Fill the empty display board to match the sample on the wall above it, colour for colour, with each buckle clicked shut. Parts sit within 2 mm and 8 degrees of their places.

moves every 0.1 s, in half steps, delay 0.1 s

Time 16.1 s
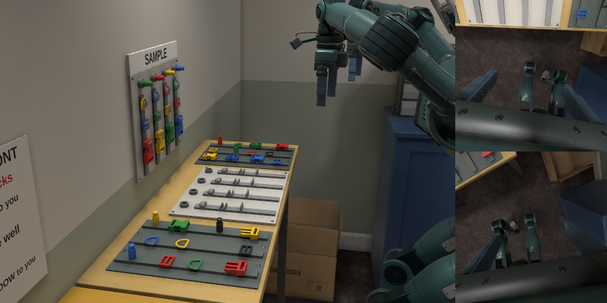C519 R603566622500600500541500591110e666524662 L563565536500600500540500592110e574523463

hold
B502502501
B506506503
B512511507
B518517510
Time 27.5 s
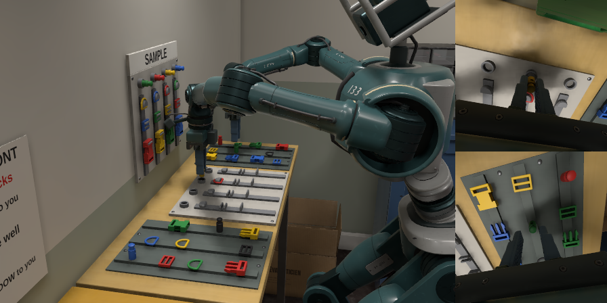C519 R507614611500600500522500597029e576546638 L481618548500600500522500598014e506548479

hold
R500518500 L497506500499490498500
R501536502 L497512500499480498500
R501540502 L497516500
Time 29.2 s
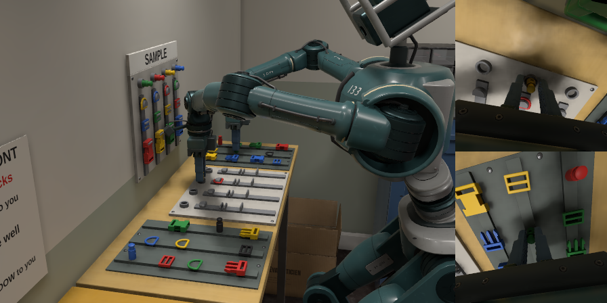C519 R507623611500600500522500597014e574549638 L481623548500600500512500599027e506551480

R498448494 L499452496
R488444464 L492452473
R475458431e460470473 L485472446500502500503
R467478407e440472460 L476488418
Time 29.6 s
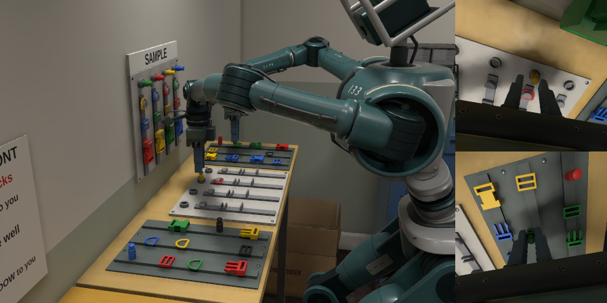C519 R505613606500600500522500597014e574546637 L480615544500600500512500599027e506547477

R463492395e431480452 L471496402500504500500
R464500389e425488444 L468498391
R463500388e429488439 L470498390500502500500
R464500389 L470500390500502500500
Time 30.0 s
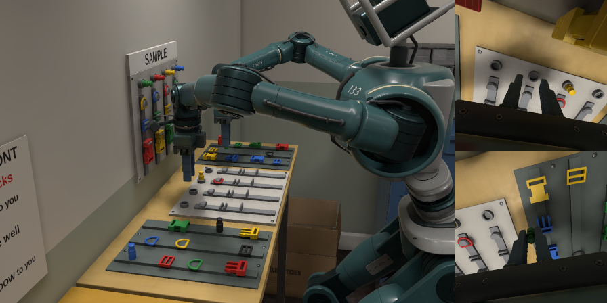C519 R498612584501600501522499597014e560542628 L474613524500600500515500599030e504544460

R462500391 L470500390500504500500e509496416
R462502391 L468500391e514498419
R462500391 L468500391499502498500e518500424
R462500391 L470500390499502498500
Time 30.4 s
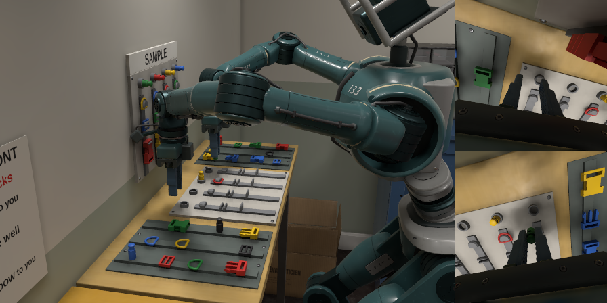C519 R490612561501600500522500597014e545540612 L467613501500600501517499599030e506543441

R461500389 L468498388498504501500
R461502389 L470500390
R461500389 L468500388500502500500
R462500391 L468500391499502498500
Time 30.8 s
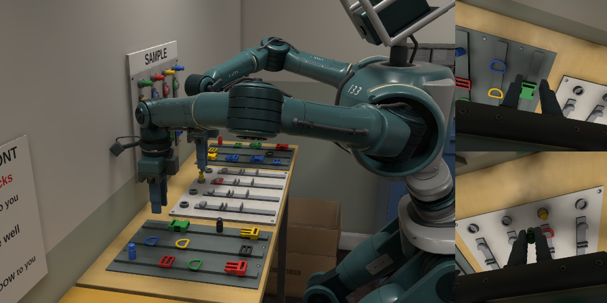C519 R482612538501600500522500597014e534543593 L461613478500600500519500598030e511545426

R464504392 L468500391e525506456
R467518402 L470500397498502501500
R471532414 L475498406500504500500
R477536440 L481500429
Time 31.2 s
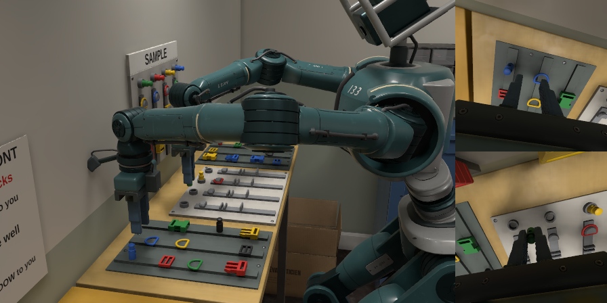C519 R474614516501600500522500597014e529549570 L455613456500600500520500598030e516547416

R485532464 L487500452
R492518486 L493500478498500501500
hold
L500500500
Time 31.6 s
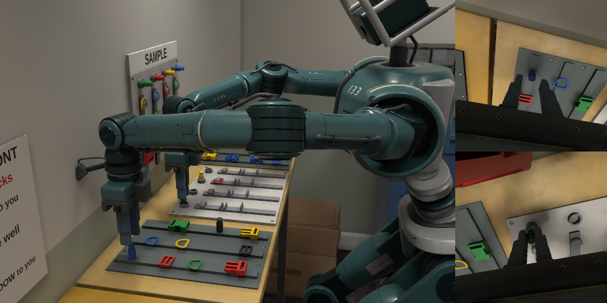C519 R472619509500600500522500597014e529555558 L452613447500600500522500598030e517549412

hold
hold
hold
R500506500 L500518503
R500512500 L500534503
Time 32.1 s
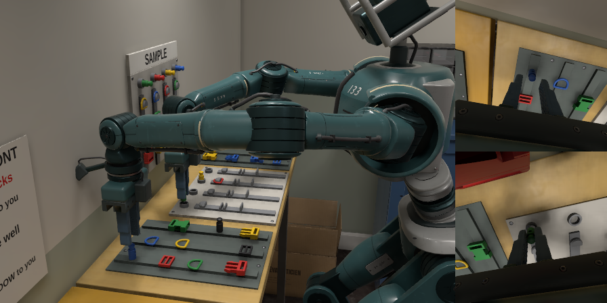C519 R472619510500600500522500597014e529555558 L452613447500600500521500598030e517549412

R500516500 L500540503
R500514500 L501530502
R502514499 L500520500
R500516500 L500512500
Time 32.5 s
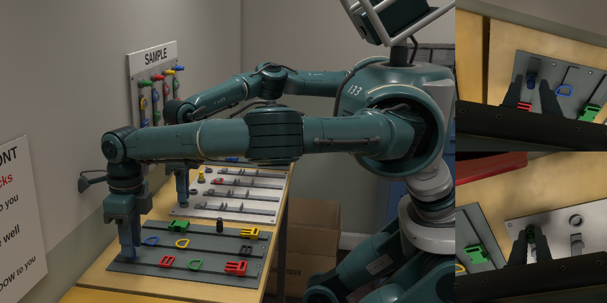C519 R472622510500600500522500597014e528557558 L452620448500600500521500598030e517551413

R500510500 L500506500
hold
hold
R500502500500502500513 L499500498500500500477
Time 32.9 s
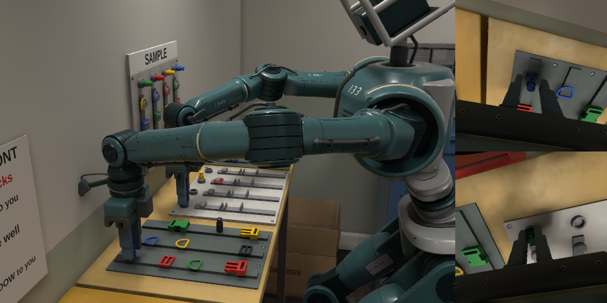C519 R472623510500600500522500597014e528557558 L452622448500600500521500598030e517552413

hold
hold
hold
hold
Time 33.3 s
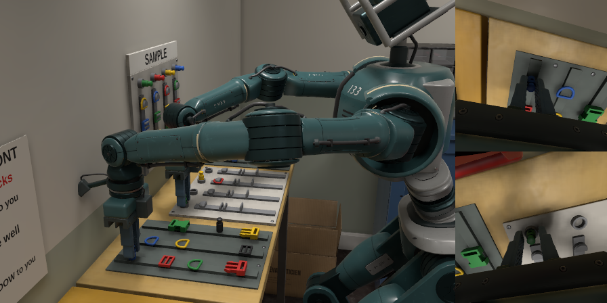C519 R472624510500600500523500597027e528557558 L452622447500600500521500598014e517552413

R500500500
R500496500 L500496500
R500474500 L500474500
R501450504 L501450504e504474502
R504452525 L506446525
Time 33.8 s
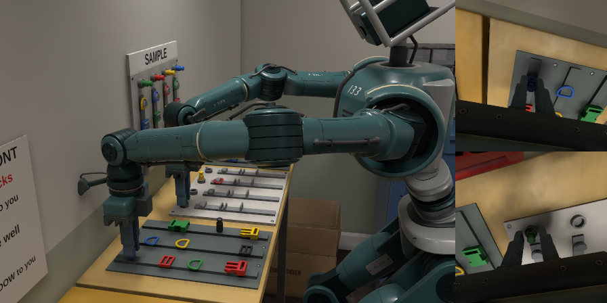C519 R472622509500600500523500597027e528556558 L452620447500600500521500598014e517551412

R509472551500500500503e501464557 L513460550
R513488580 L519478578
R516494601 L526490598
R518498610 L530496610
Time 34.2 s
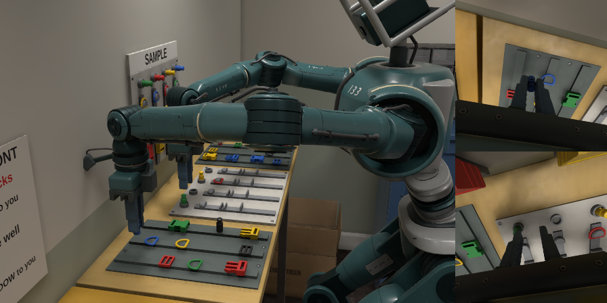C519 R474615519500600500523500597030e529549569 L455611457500600500521500598014e516546415

R518500610 L530500610e476484551
R519500608 L530502610
R519500608 L529500608
R519500611e535488583 L530500610
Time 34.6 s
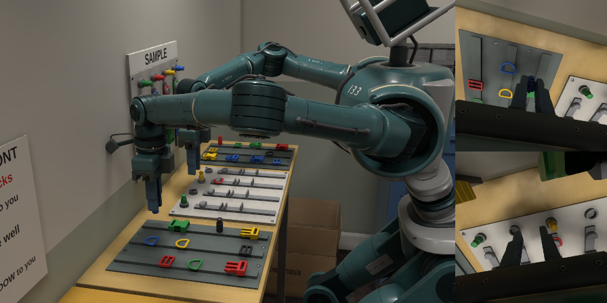C519 R477614542500600500523500597030e533546591 L461611479500600499521501598014e511544426

R518498610 L532500609
R519498608 L532500609
R519500608 L530500610
R518500607 L528500610e488494584
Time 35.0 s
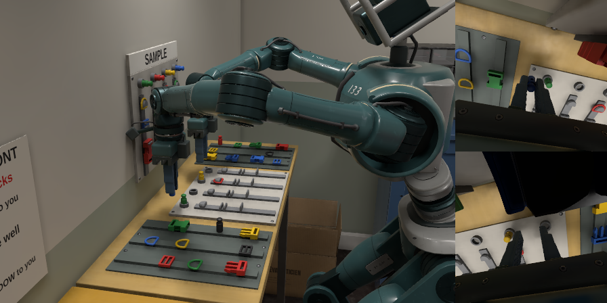C519 R481614565500600500523500597030e541544608 L467611502500600499521501598014e506543440

R518500607 L529500608e493496588
R519500608 L529500608e497500590
R518500610 L530502610e501506592
R516498608 L530500610e507510592
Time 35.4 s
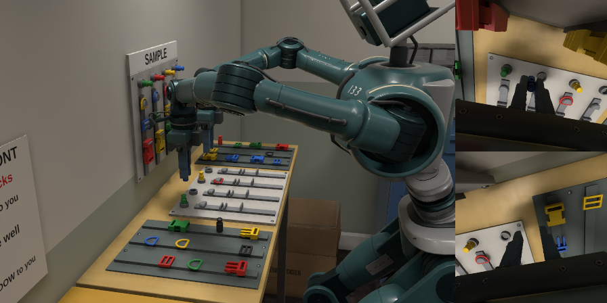C519 R486614587500600500523500597030e551545621 L473611525500600499521501598014e505542459

R518500610 L530500610e514514595
R519500608 L529500608e520516600
R518500607 L531504607e527520600
R516500601 L528518597e531528594
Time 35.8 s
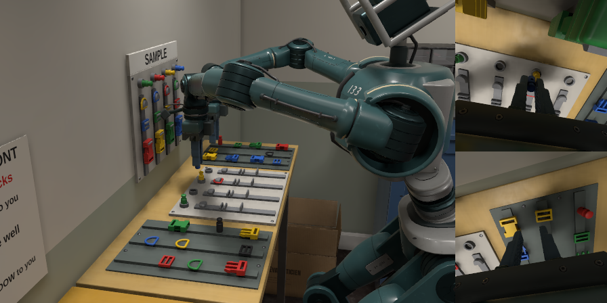C519 R489614610500600500523500597030e561547630 L480611548500600499521501598014e507545480

R514500592 L523534583
R511500572 L515536559
R508498547 L509530536
R502498523 L504516515
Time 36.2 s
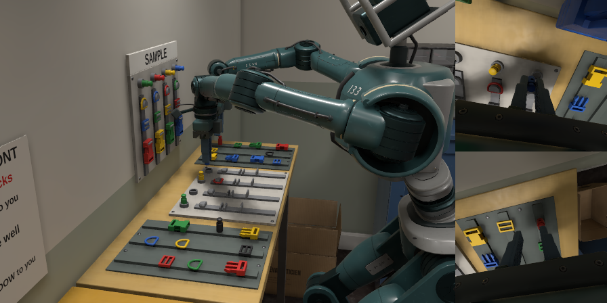C519 R493614629500600500523500597030e567549635 L485616565500600499521501598014e514552497

R500500507 L501506504
L500502500502500499500
hold
R500502500
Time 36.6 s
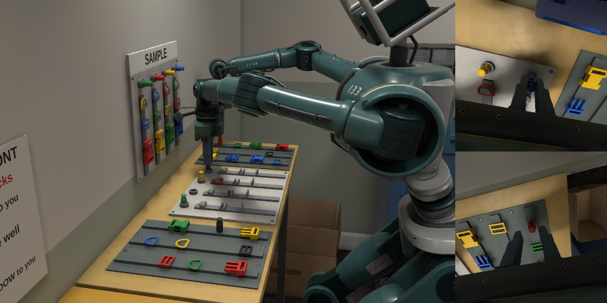C519 R493614632500600500523500597030e568549635 L485618567500600500521500598014e515554499

R501518502 L500504500500504500500
R501534502 L498510501500506500500
R501538502 L498514501500506500500
R500530500e499502498 L500514500
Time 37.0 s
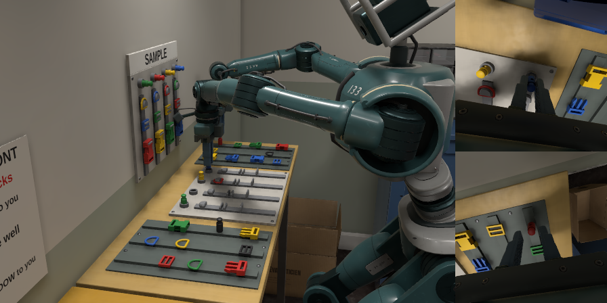C519 R493618632500600500523500597030e568551635 L485619567500600500524500597014e515555499

R500520500e496500498 L500514500
R497510500 L498516501
R498506501
R500502500
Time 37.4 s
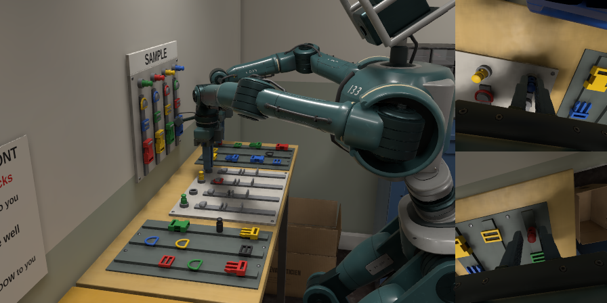C519 R493622632500600500523500597030e567552635 L485622567501600500525500597014e515556500

hold
R501500502500500500477 L498502501501500502513
hold
L500502500
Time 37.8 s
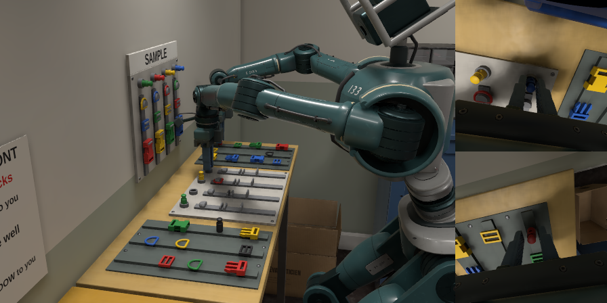C519 R493623633500600500523500597022e567552635 L485623567500600500525500597022e515556500

hold
hold
hold
R500486500 L500486500
R500460500 L500460500
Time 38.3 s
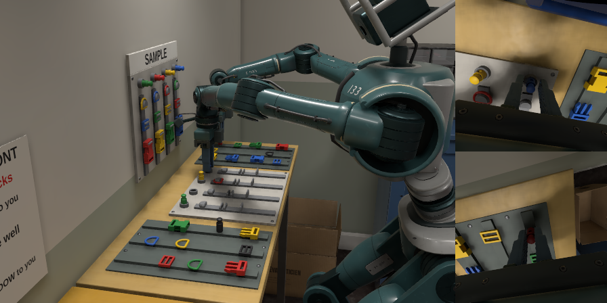C519 R493622633500600500523500597014e567552635 L485623567500600500525500597027e514556499

R498446484 L496448485
R494452459 L490460460
R489468428 L481480429499498498522
R485484404 L476492405
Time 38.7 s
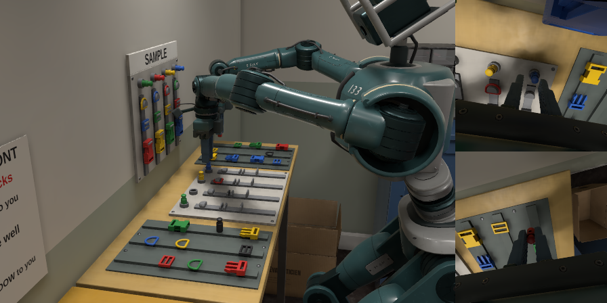C519 R493614629500600500523500597014e567548635 L484615564500600500525500597027e513551495

R483494388e467482472 L474498392
R482500383e459484466 L473500385
R482500383e455486461 L473500385e483478395
R482500386e453490458 L473500388e491480402
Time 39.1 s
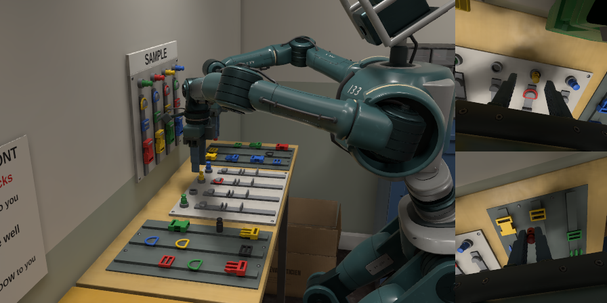C519 R489611607500600501523499597014e560545629 L479614542500600500524500597049e505546473

R482500386e451490452 L473500388
R483502385 L473500388500498500500
R483502385 L472500386
R482500386 L472500386
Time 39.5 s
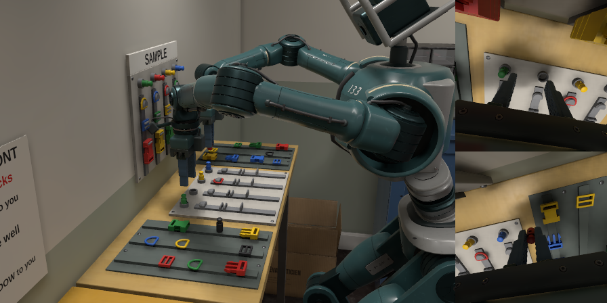C519 R485612583500600500523500597014e550543619 L473614519500600501524499597049e505543452

R482500386 L473500388497498500500
R482500386e454496422 L473500388e521502422
R482500383 L473500388e525500426
R480500384 L472500386e527504430
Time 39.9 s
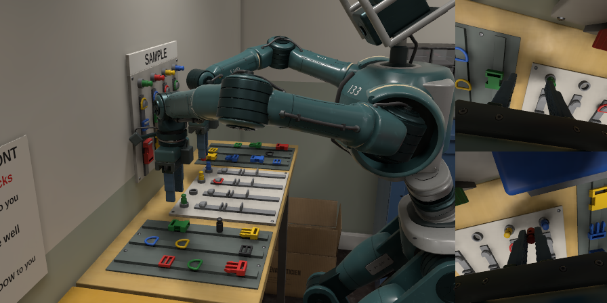C519 R481612559500600500523500597014e539543604 L468614495500600500523500597049e508544434

R482510390 L472500390e528508434
R485526404 L475502396e527512442
R488536424 L479502416500498500500e523510455
R493536450 L484504439e517508470
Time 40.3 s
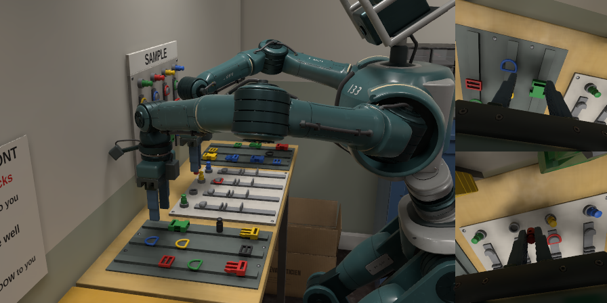C519 R478614536500600500523500597014e532545586 L462614472500600500523500597049e513545420

R495524474 L491502464
L496502485
R499502498
L500500500
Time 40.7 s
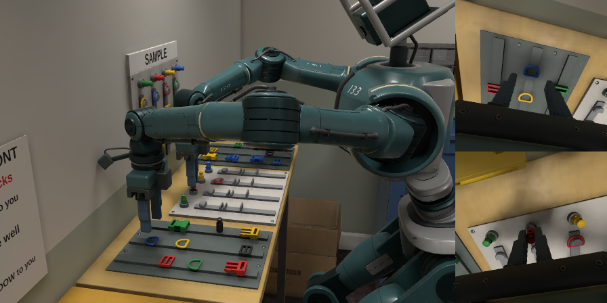C519 R476619529500600500523500597014e530549580 L460614464500600501522499598049e516546416

hold
hold
R500506500500492500500 L501524502
R500512500500484500500 L500546503
R499516498 L498552501
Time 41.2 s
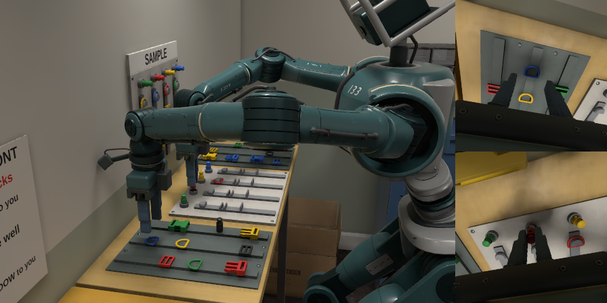C519 R476619529500600500521500598014e530549580 L460616464500600500522500598049e516547416

R497514500 L498540501500498500500
R500512500 L502526499
R500514500 L500516500
hold
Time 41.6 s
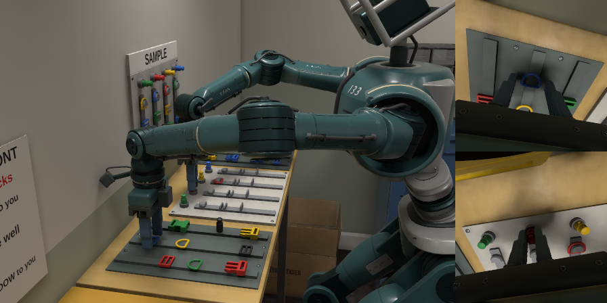C519 R476622529500600500516500599014e529551580 L460625464500600500521500598049e514551416

hold
hold
R500502500500500500513 L500500500500500500474
hold
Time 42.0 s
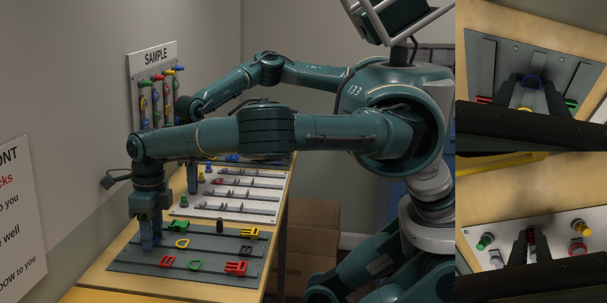C519 R476623529500600500516500599014e529551580 L460625464500600500521500598049e514551416

hold
hold
R500500500
hold
R500486500 L500484500
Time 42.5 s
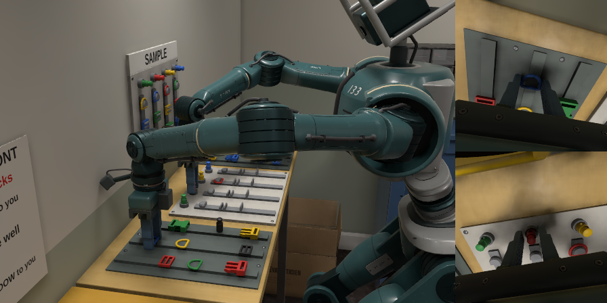C519 R476624529500600500516500599027e529551580 L460625464500600500521500598034e514551416

R500460500 L500458500
R503448520 L504446509
R509460561500502500500 L512452526e502472509
R512480596500504500520 L524468552
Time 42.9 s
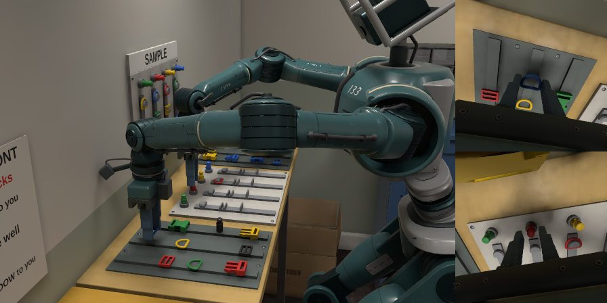C519 R476617530500600500516500599027e530548581 L460619464500600500521500598034e515548416

R513492613500506500500 L534480575
R514498615 L541490587
R514500615502506499500e540488580 L544496592
R515500616502506499500 L544500592
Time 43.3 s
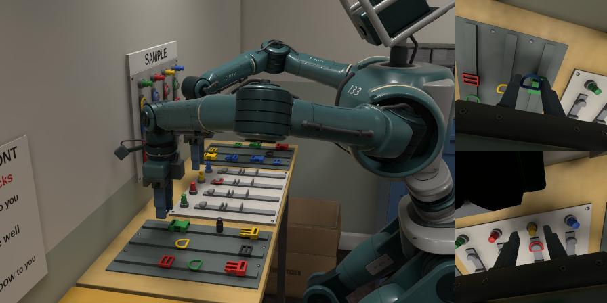C519 R479614552500600500519500598046e536545599 L466614478500600500521500598034e513544421

R515500616500506500500 L544500592
R515500616500504500500 L544500592e482486559
R514500615500504500500 L544500592e483486563
R514500615502506499500 L543500590e485488566
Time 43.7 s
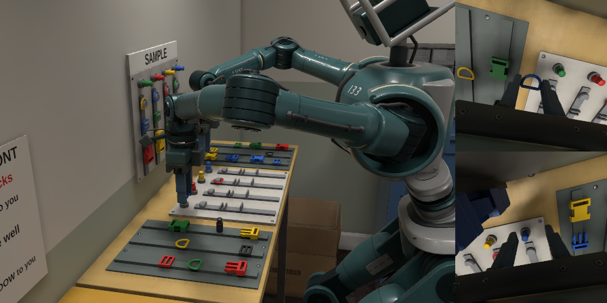C519 R483614576499600500523500597047e546544615 L476614497500600500521500598034e509542433

R514500615502506499500 L544502592e485496569
R514502612500506500500 L541510587e487500570
R512502606500506500500 L537526575e488508564
R511502587 L529534558e491512552
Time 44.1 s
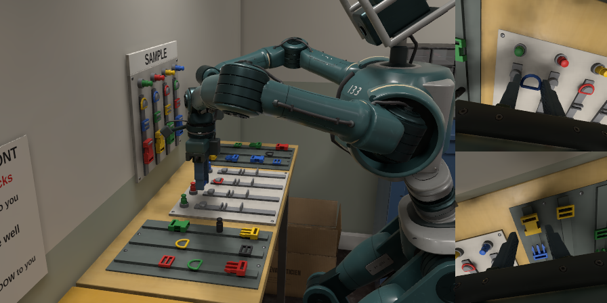C519 R486614600500600500527500596047e556546626 L485614516500600500521500598034e506540447

R507504562 L520532540
R505504536500502500500 L510520520
L503510508
hold
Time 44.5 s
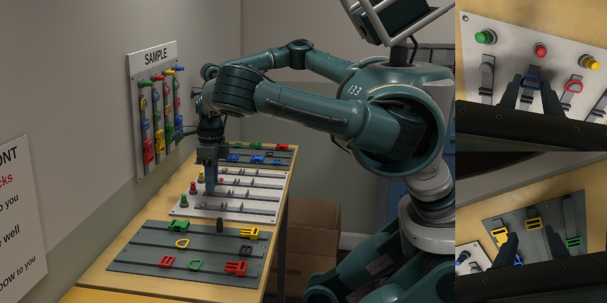C519 R488615614500600500529500596047e560548630 L489620525500600500521500598034e504543456

hold
R500500500
R498512501 L500502500
R498536501 L501508502
